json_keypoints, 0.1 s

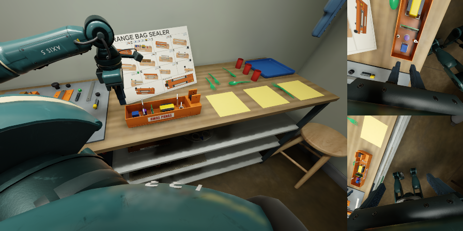R 411 -65 384, 0 0 -100, 0 -100 0, 110. L 301 410 135, -1 0 -100, -63 -78 0, 26. Base. Head 34 46. Camera 96 46 432, 57 39 -72, 57 -82 0
{"right": {"points": [411.6, -65.3, 504.3, 411.5, -0.2, 384.3, 411.5, -130.2, 384.2]}, "left": {"points": [301.1, 409.6, 254.9, 286.2, 392.0, 135.0, 314.8, 427.7, 134.9]}, "base": [0.0, 0.0, 0.000], "head": [0.601, 0.800]}

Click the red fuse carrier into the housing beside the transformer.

{"right": {"points": [411.5, -65.3, 504.3, 411.5, -0.3, 384.3, 411.5, -130.3, 384.3]}, "left": {"points": [257.0, 441.8, 255.0, 242.3, 424.3, 135.0, 270.5, 460.3, 135.0]}, "base": [0.0, -0.1, 0.000]}
